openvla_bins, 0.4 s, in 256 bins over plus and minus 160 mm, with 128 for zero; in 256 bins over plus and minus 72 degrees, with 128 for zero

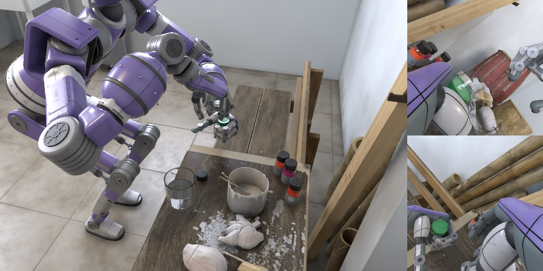R 20 -56 907, 1 78 63, 99 -7 8, 36, tips 15 21 124, 24 72 125, 6 72 125, -10 40 66. L 28 2 970, -50 55 -67, -87 -31 39, 30, tips 15 12 123, 20 -33 74, 5 -32 74, -9 -28 69. Camera 942, 0 -78 -63

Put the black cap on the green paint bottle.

114 179 138 128 124 125 97 128 128 128 128 128 128 128 128 128 128 128 128 128 128 128 128 128 128 82 128 128 128 128 128 128 128 128 128 128 128 128
